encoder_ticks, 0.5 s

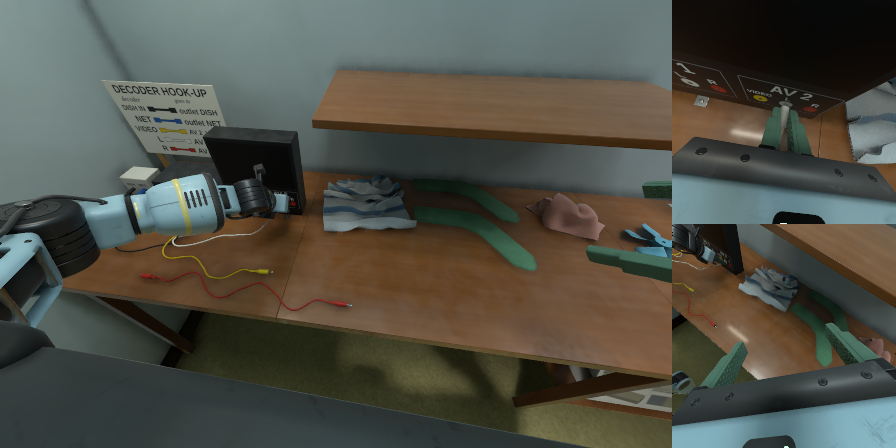R joints 38 69 20 140 -94 80 -6, 406 -308 365, 69 40 -60, 68 -65 34, 110. L joints 96 41 -96 83 -141 48 67, 682 273 65, 68 2 -73, 2 -100 -1, 11. Torso joints 449. Base. Head 9 47. Camera 166 12 563, 68 10 -73, 15 -99 0
2480,2833,2278,3642,983,2953,1984,110,3142,2518,957,2992,444,2591,2806,11,449,0,0,2048,2146,2582

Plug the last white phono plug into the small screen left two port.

2485,2837,2267,3638,981,2947,1983,110,3141,2499,961,2952,454,2576,2786,0,449,0,0,2048,2146,2582
